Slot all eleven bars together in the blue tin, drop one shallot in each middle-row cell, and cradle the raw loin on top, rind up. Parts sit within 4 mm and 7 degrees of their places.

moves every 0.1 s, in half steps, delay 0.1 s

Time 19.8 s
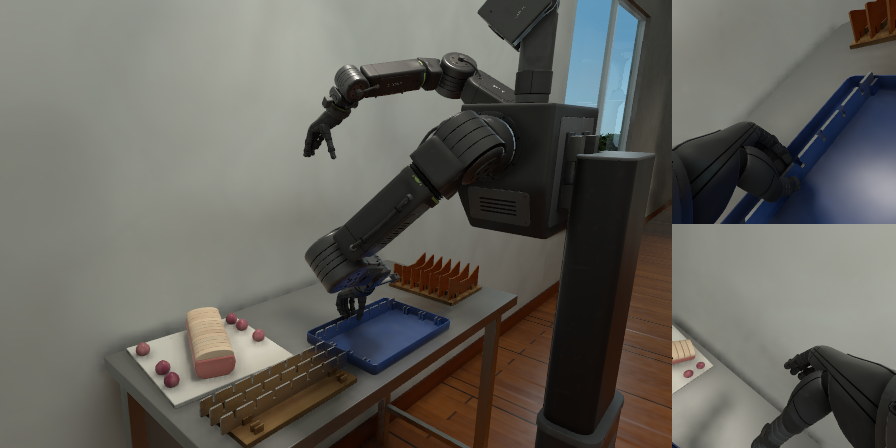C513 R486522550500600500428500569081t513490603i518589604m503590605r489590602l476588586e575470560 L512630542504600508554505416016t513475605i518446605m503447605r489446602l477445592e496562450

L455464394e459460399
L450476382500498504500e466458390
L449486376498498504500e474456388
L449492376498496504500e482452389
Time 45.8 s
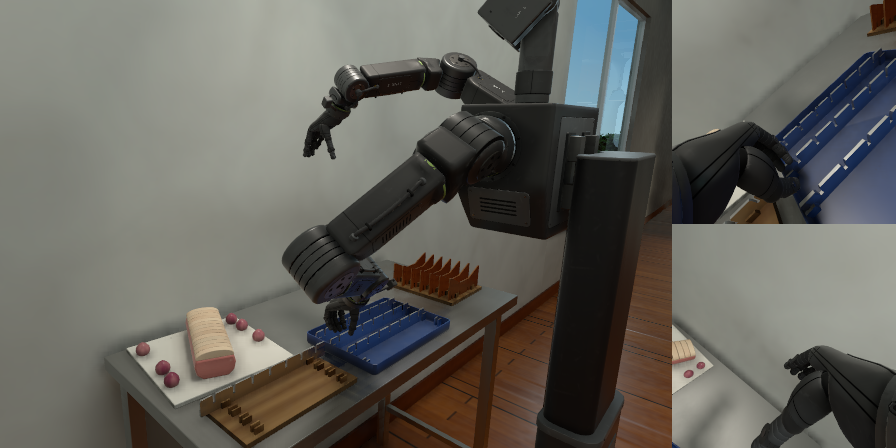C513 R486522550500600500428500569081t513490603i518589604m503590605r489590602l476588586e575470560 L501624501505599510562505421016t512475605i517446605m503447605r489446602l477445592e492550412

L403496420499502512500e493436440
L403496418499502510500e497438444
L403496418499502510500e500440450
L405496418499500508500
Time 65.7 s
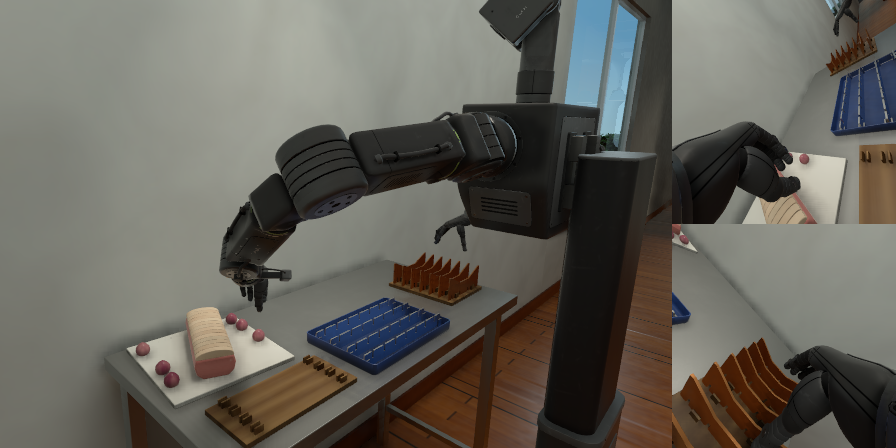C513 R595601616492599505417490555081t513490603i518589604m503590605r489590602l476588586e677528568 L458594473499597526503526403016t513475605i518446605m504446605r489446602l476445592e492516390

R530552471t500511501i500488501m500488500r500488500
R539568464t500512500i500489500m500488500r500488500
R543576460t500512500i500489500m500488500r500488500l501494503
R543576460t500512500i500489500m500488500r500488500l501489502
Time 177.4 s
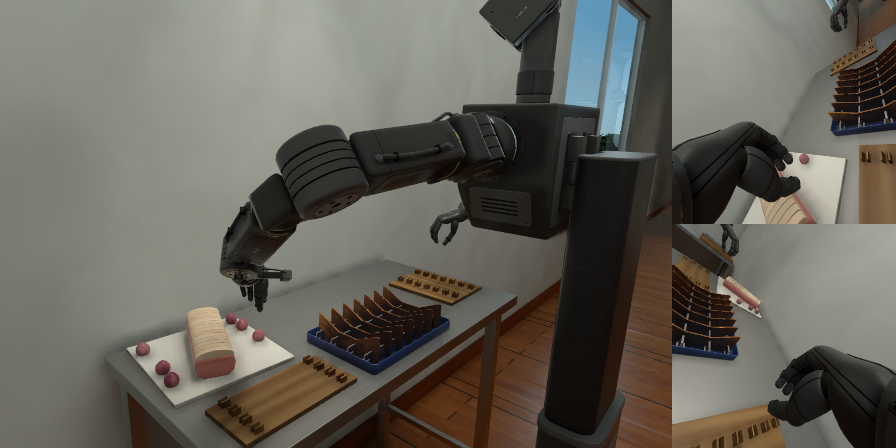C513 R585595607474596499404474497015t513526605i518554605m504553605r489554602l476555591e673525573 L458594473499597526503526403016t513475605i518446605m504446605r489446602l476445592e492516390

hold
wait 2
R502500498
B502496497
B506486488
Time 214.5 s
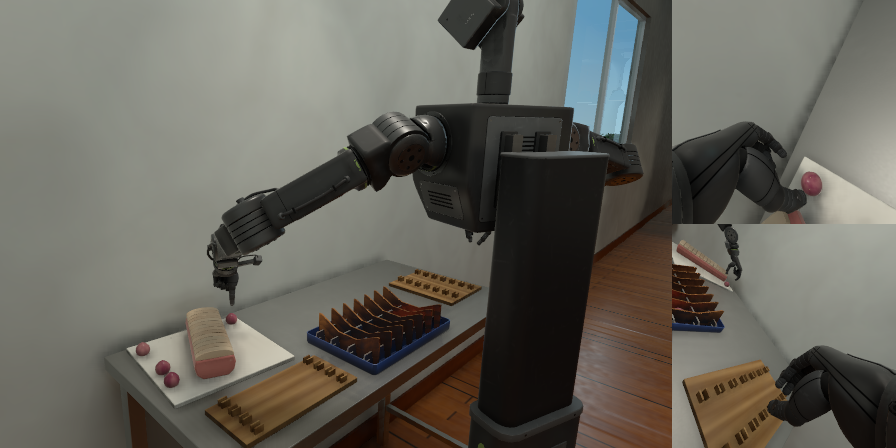C513 R614595610475597508408474530015t513526605i518554605m504553605r489554602l476555591e685525548 L426621542500600500528500404030t513490605i513432605m505464563r492466556l482467550e459548456

L500554496
L500558498
L500556498
L500550498
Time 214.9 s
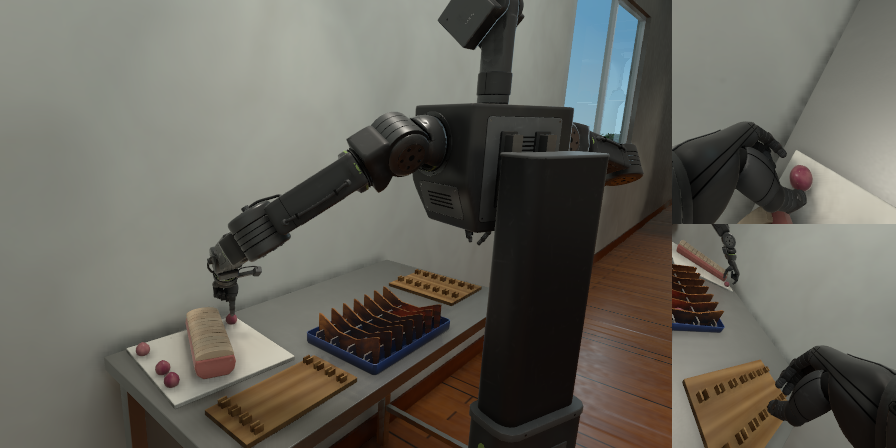C513 R614595610475597508408474530015t513526605i518554605m504553605r489554602l476555591e685525548 L426630542501600500529500404030t513490605i513432605m505464563r492466556l482467550e462553460

L502534498
hold
hold
Lt500497500i500503500
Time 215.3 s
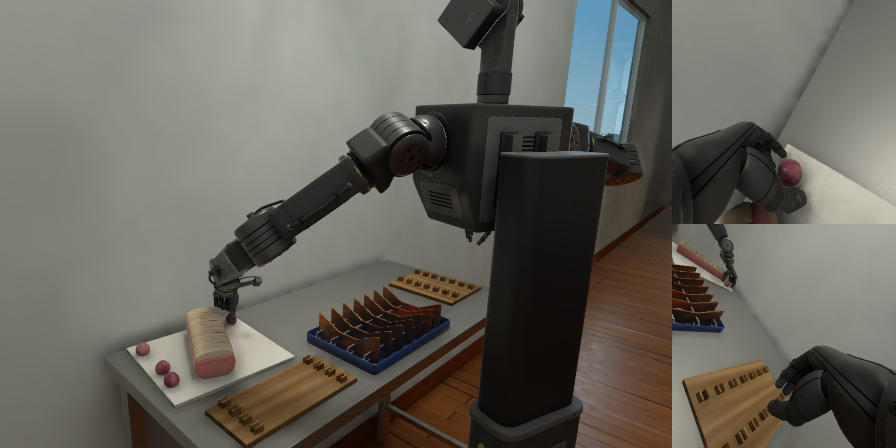C513 R614595610475597508408474530015t513526605i518554605m504553605r489554602l476555591e685525548 L426635542501600500529500404030t513490605i513432605m505464563r492466556l482467550e463556462

Lt500495500i500505500
L500498498
Lt500495500i500505500
Lt500496500i500505500
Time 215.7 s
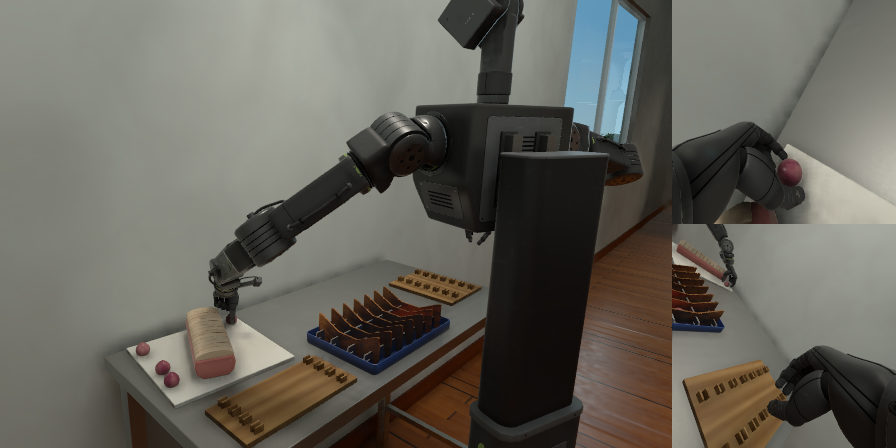C513 R614595610475597508408474530015t513526605i518554605m504553605r489554602l476555591e685525548 L426635542501600500529500404022t513485605i513436605m505464563r492466556l482467550e463556463

Lt500496500i500505500
Lt500496500i500505500
Lt500495500i500505500
Lt500497499i500503499m500500499r500500499
Lt500493498i500508498m500500498r500500498l500500498
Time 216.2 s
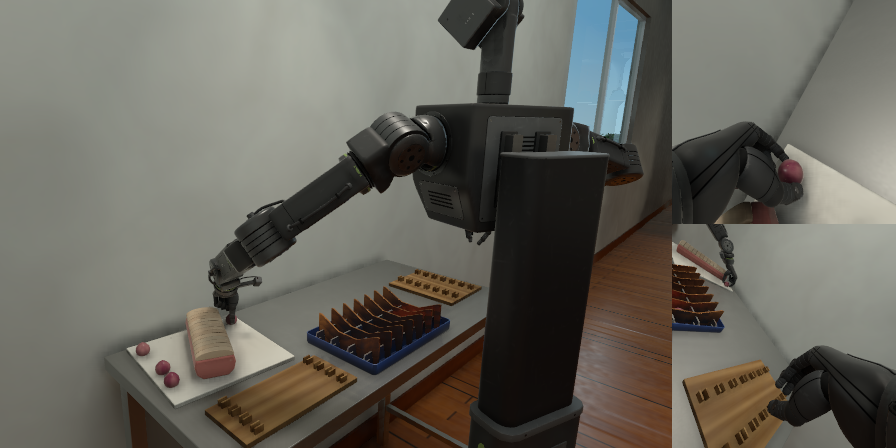C513 R614595610475597508408474530015t513526605i518554605m504553605r489554602l476555591e685525548 L426634542501600500529500404017t513482605i513441606m505464563r492466556l482467550e463556463

L502496498i501508498m500500497
L502484498t501491498i501508498r500500497l500500498
L500466498m500500497l500500498
L500446498m500500497r500500498
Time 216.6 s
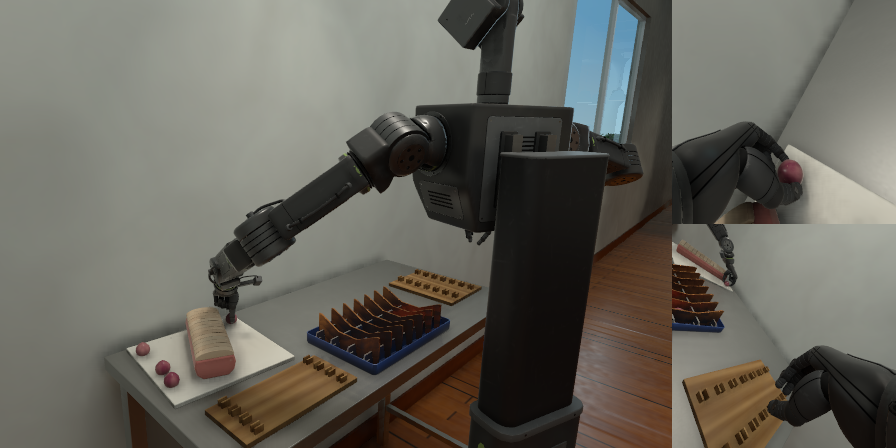C513 R614595610475597508408474530015t513526605i518554605m504553605r489554602l476555591e685525548 L426633542501600500529500404016t513481604i513442605m505464560r492466553l482467548e463554461

L500432498r500500498l500500498e476460476
L502432498500500500500m500500497r500500498l500500498
L502442498
L502464498m500500498r500500498l500499498
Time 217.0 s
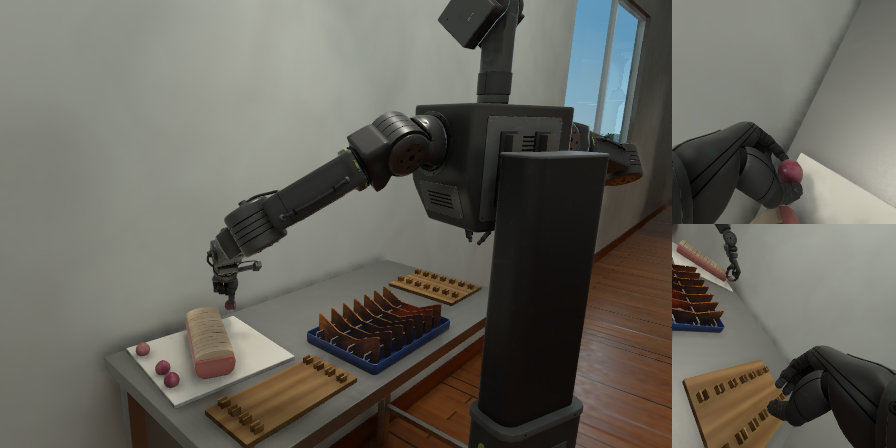C513 R614595610475597508408474530015t513526605i518554605m504553605r489554602l476555591e685526548 L426622542500600500529500404016t513481604i513441605m505463556r492466551l482467546e459548457

hold
hold
Lt500492499m500499499r500499499l500499499
hold
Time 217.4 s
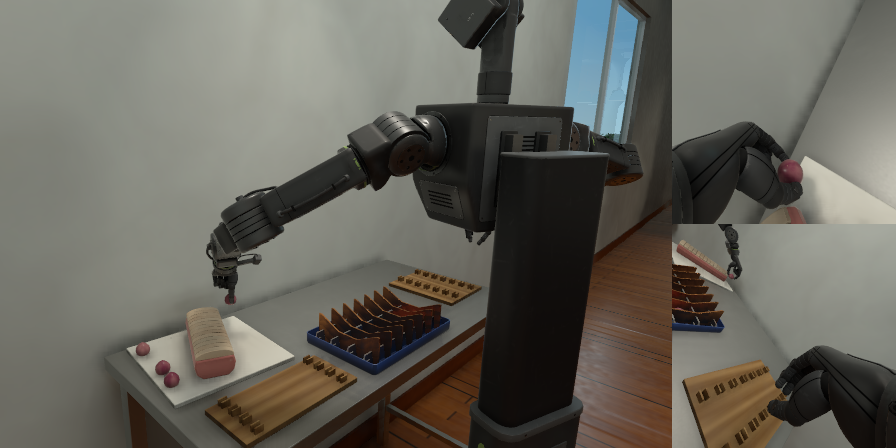C513 R614595610475597508408474530015t513526605i518554605m504553605r489554602l476555591e685526548 L426620542500600500529500404016t513481604i513441605m505463555r492466549l482466544e458547456

hold
L514482499
L534466497
L568458496
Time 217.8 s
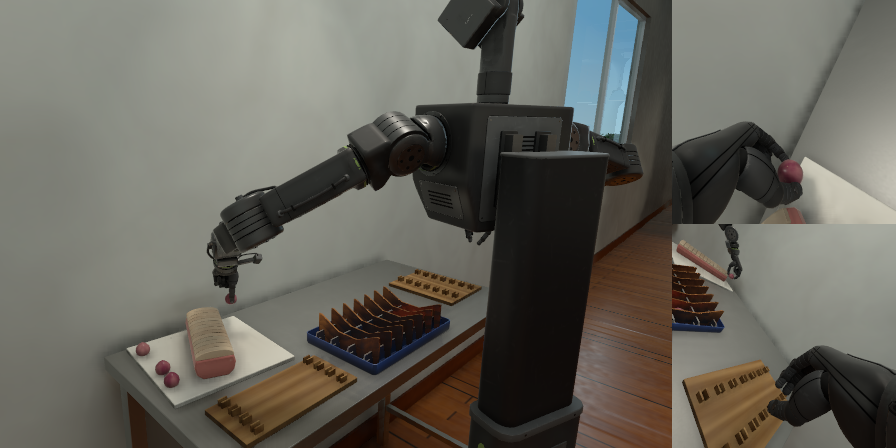C513 R614595610475597508408474530015t513526605i518554605m504553605r489554602l476555591e685525548 L428617542500600500529500404017t512481605i513441605m505463554r492465549l482465544e458546455

L598464492
L622474491500498500500
L632484493
L636492492
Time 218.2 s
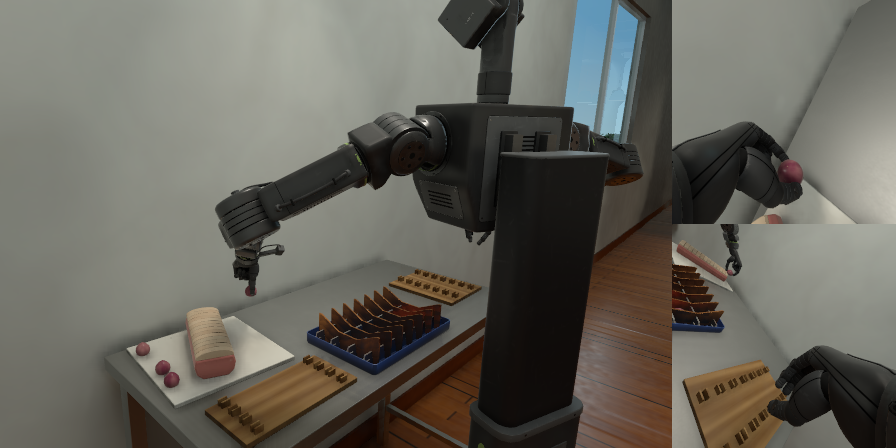C513 R614595610475597508408474530015t513526605i518554605m504553605r489554602l476555591e685525548 L446612541500600500530500404017t512481605i513441605m505463554r492465549l482465544e458544448

L636496494500498498500
L636498492500496498500
L636500492
L634500490500496500500
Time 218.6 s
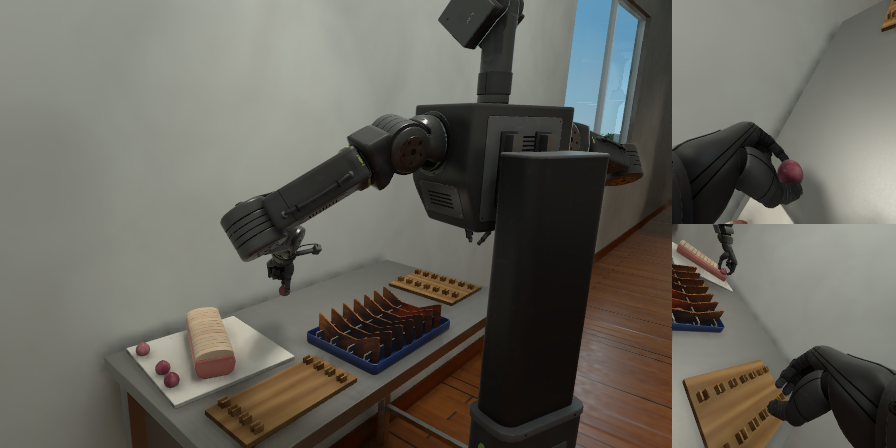C513 R614595610475597508408474530015t513526605i518554605m504553605r489554602l476555591e685526548 L470612540500600500531500405017t512481605i513441605m505463554r492465549l482465544e462550446

L634500492500496500500
L636498492500496500500
L636498492500496498500
L636500492500496498500
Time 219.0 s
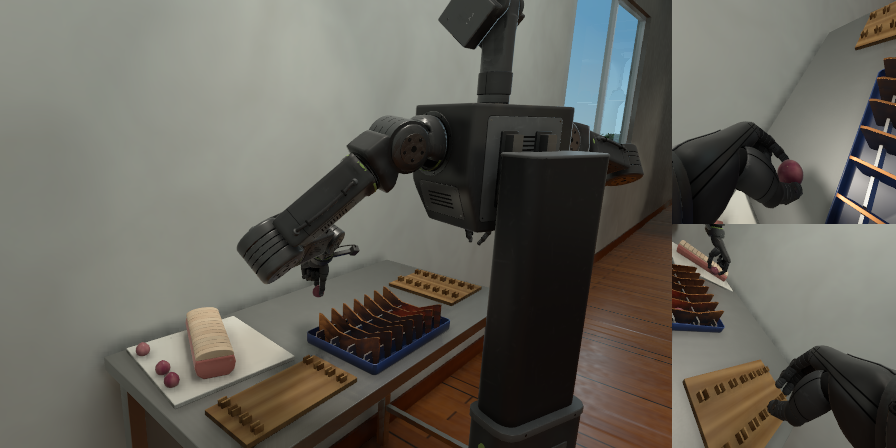C513 R614595610475597508408474530015t513526605i518554605m504553605r489554602l476555591e685526548 L493612539500600500534500406017t512481605i513441605m505463554r492465549l482465544e470561448

L634500492e567570528
L634504492500496500500e573568530
L632508491
L628520491e594564520
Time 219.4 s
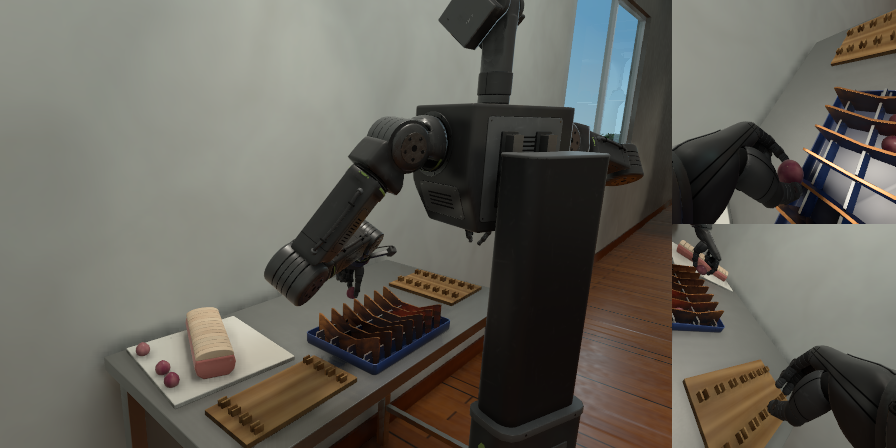C513 R614595610475597508408474530015t513526605i518554605m504553605r489554602l476555591e685526548 L516613538500600500536500407017t512481605i513441605m505463554r492465549l482465544e483573452

L616532492t502491499r499499499e607560505
L586544495e597546490
L554546493e579530481
L524534496e547514484
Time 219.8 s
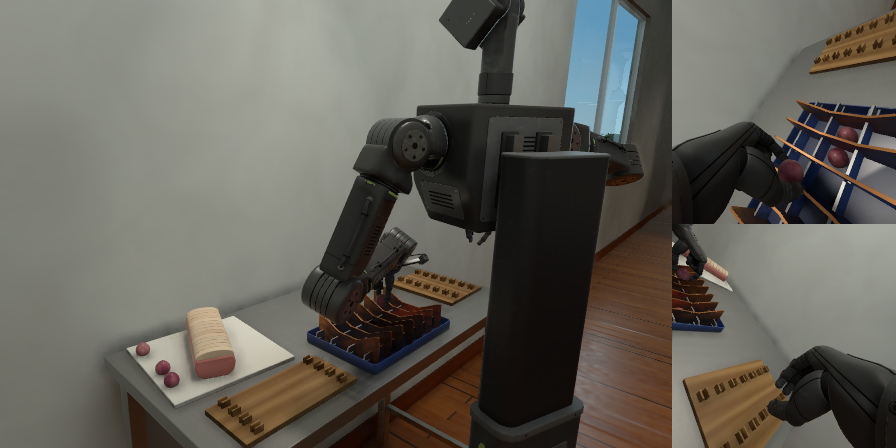C513 R614595610475597508408474530015t513526605i518554605m504553605r489554602l476555591e685526548 L532619538500600499536500407017t513481605i513441605m505463554r491464548l482465544e499582452

hold
hold
hold
hold
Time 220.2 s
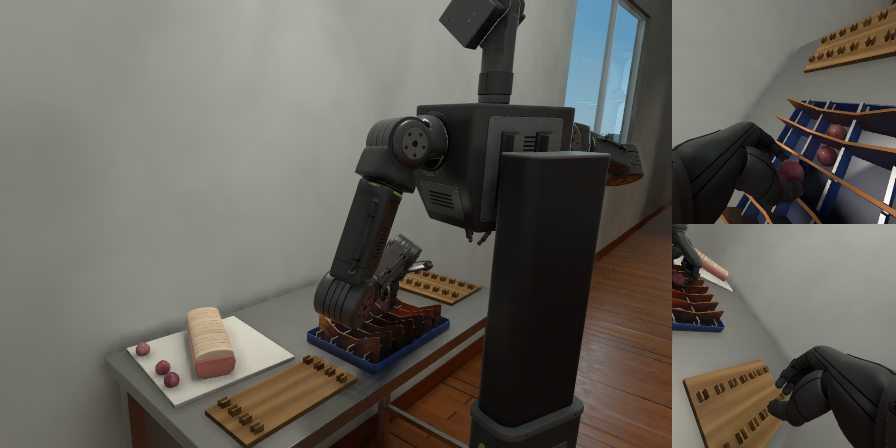C513 R614595610475597508408474530015t513526605i518554605m504553605r489554602l476555591e685526548 L533621538500600500536500407016t513481605i513441605m505463554r491464548l482465544e502582451

hold
L500498496t500492498
hold
hold
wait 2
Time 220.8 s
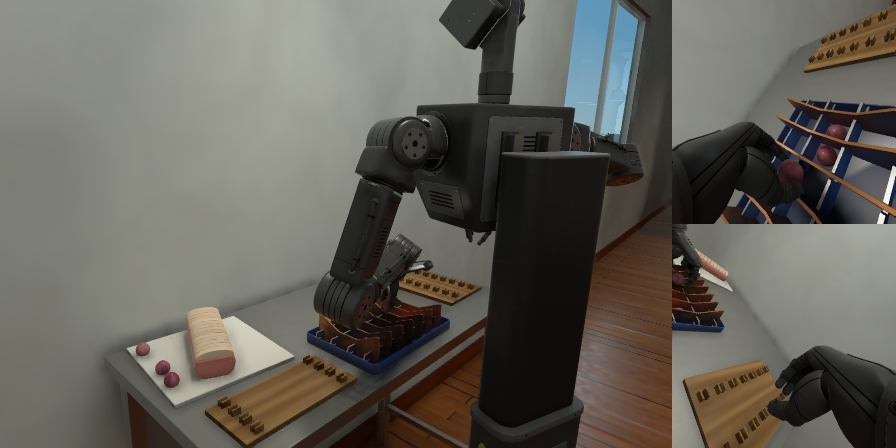C513 R614595610475597508408474530015t513526605i518554605m504553605r489554602l476555591e685526548 L533621537500600500536500407017t513481605i513441605m505463554r491464548l482465544e502582451

hold
L498516498
L498532498
L498544496500498500500
L500542496
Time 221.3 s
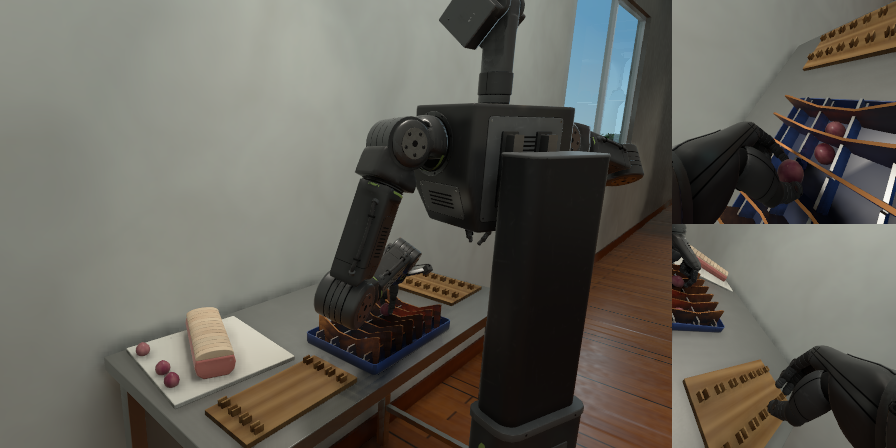C513 R614595610475597508408474530015t513526605i518554605m504553605r489554602l476555591e685526548 L533626538500600499536499407017t513481605i513441605m505463554r491464548l482465544e502582450

L500530496
Lt500494499i500506499
Lt500498500i500502500
L498500498t500501500i500499500
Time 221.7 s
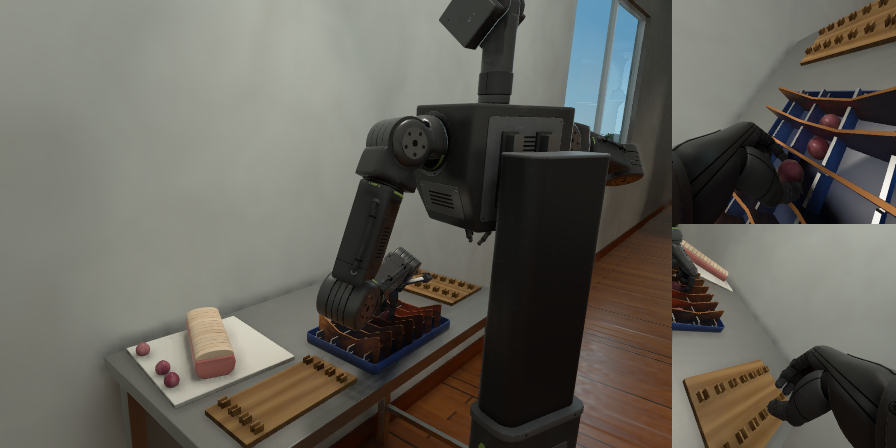C513 R614595610475597508408474530015t513526605i518554605m504553605r489554602l476555591e685526548 L533630537500600500537500407017t513481605i513441605m505463554r491464548l482465544e503583450

Lt500501500
Lt500502500i500498500
Lt500502500i500498500
Lt500503500i500497500
